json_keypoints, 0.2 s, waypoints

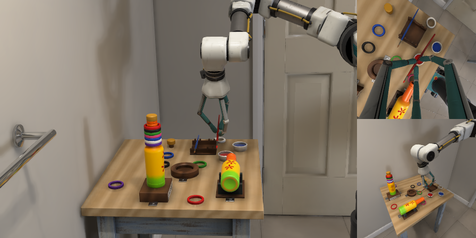R 493 -110 109, 1 -32 -95, -100 -5 0, 15, tips 0 -6 199, 16 8 199, -16 8 199. Camera 337 1420 636, 17 -94 -30, -98 -17 -5
{"arm": {"points": [492.0, -71.4, 222.2, 510.9, -109.4, 108.6, 476.0, -111.3, 108.8], "thumb": [0.0, -6.4, 198.8], "index": [15.6, 8.0, 198.7], "middle": [-15.8, 7.9, 198.5]}}

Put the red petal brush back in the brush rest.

{"arm": {"points": [529.4, -202.3, 178.6, 539.9, -204.7, 58.7, 520.0, -205.9, 58.7], "thumb": [0.0, 5.0, 195.1], "index": [15.4, 0.3, 197.4], "middle": [-15.5, 1.0, 197.5]}}
